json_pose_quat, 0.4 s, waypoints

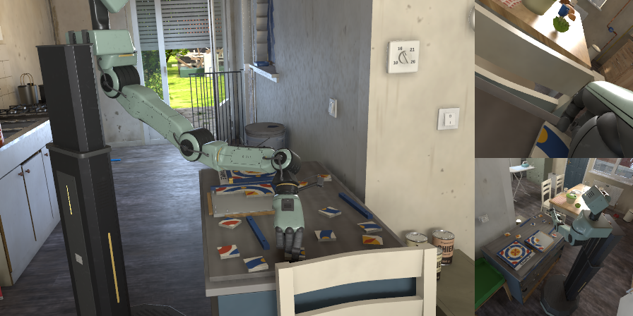R 65 -783 30, 0 -1 -100, -81 -58 1, 31, tips 21 22 132, 21 91 133, 8 53 78, -14 50 70. Base. Camera -811 -1398 617, 70 65 -27, 67 -74 -5
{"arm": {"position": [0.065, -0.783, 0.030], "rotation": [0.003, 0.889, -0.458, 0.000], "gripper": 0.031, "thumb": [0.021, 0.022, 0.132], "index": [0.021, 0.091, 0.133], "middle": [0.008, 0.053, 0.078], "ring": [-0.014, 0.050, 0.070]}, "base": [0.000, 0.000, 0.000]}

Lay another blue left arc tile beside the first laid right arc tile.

{"arm": {"position": [0.088, -0.753, 0.063], "rotation": [0.000, 0.922, -0.387, -0.001], "gripper": 0.016, "thumb": [0.021, 0.029, 0.130], "index": [0.022, 0.084, 0.131], "middle": [0.008, 0.054, 0.076], "ring": [-0.014, 0.051, 0.068]}}
